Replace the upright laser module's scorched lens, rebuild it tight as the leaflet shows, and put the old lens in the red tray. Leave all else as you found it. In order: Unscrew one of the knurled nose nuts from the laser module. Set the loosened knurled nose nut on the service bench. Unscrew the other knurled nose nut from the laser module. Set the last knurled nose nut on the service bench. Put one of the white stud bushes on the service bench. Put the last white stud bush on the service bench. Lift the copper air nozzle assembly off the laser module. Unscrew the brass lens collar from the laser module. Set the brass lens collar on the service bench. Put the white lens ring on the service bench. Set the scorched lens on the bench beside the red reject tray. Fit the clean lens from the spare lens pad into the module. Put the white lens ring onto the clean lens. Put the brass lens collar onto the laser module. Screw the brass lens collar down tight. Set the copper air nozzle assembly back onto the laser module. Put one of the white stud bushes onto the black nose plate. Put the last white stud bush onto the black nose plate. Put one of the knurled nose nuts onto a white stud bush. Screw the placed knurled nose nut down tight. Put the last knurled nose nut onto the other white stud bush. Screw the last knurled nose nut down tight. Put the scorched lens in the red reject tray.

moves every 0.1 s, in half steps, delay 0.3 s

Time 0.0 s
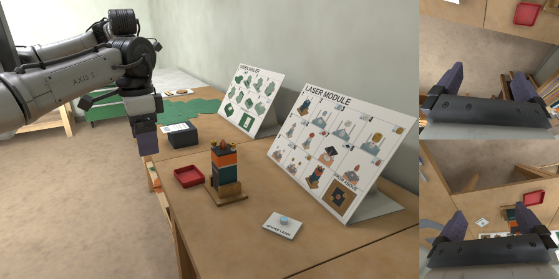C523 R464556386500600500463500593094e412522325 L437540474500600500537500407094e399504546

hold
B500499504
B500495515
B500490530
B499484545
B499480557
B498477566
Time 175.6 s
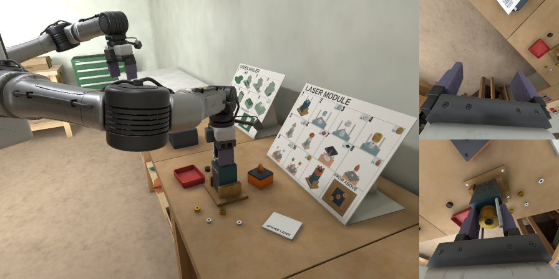C523 R507591429500600500523500403041e472530357 L421540501500600500578500437094e353503545

R500500502500594500500
R500500502502618500500
R500500502500622500500
R500500502500620500500e502496502
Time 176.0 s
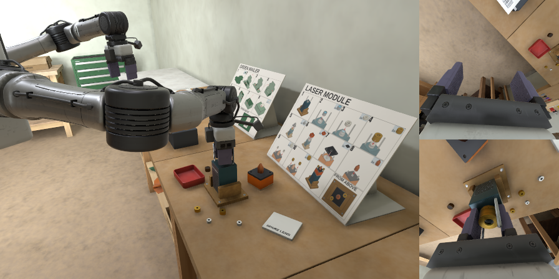C523 R507591429500600500515500401034e472530357 L421540501500600500578500437094e353503545

R500500502500614500500
R500500502500582500500
R500500502500546500510
R500500502500520500507
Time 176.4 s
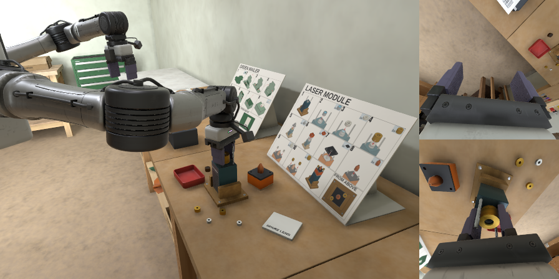C523 R507591429500600500428500431034e472530357 L421540501500600500578500437094e353503545

R500500502500500500500
R500500502500454500500
R500500500500406500500
R500500498500382500500
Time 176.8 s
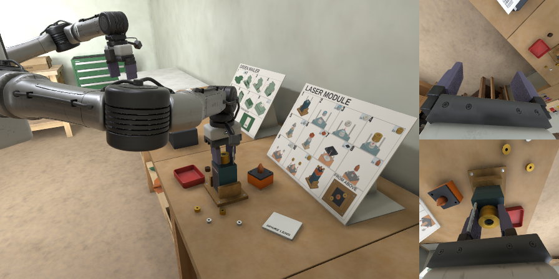C523 R507591429500600500410500457034e472530357 L421540501500600500578500437094e353503545

R500500498500378500500
R500500498500380500500
R500500500500386500500
R500500500500418500500e502492500
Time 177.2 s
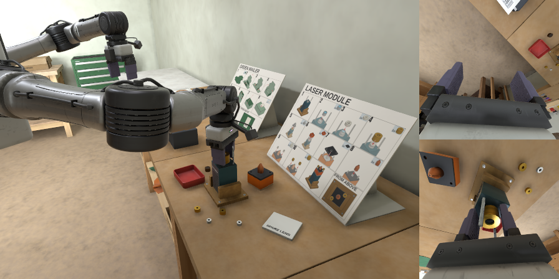C523 R507591429500600500456500410041e472530357 L421540502500600500578500437094e353503545

R500500500500454500484
R500498500500480500500
R500500498500500500500
R498500500500546500500
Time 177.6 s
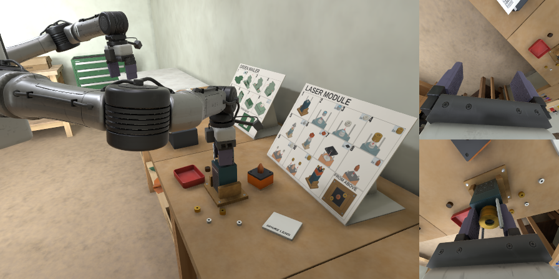C523 R507591429500600500523500403041e472530357 L421540502500600500578500437094e353503545

R498500502500594500500
R498500502500618500500
R498500502500624500500
R498500502500622500500
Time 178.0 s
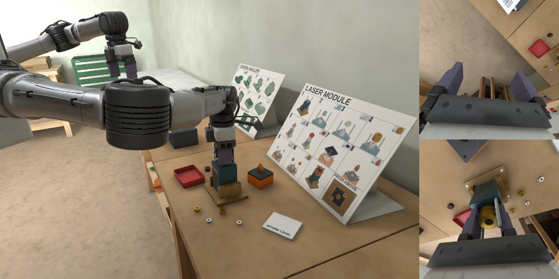C523 R507591429500600500507500400034e472529357 L421540501500600500578500437094e353503545

R500500502500614500500
R500500502500580500500
R500500502500546500510
R500500502500522500507
